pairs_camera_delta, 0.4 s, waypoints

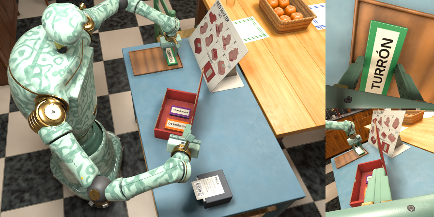R 96 74 1100, 24 -60 76, 97 20 -14, 0. L 42 -308 1672, 0 58 82, -98 17 -12, 54. Base. Camera 1213, -1 -58 -82

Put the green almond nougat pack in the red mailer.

R: position x=+0 y=+0 z=+0 | L: position x=+0 y=-14 z=-27 grip=-10 | base forward=+0 left=+0 turn_left=+0.0
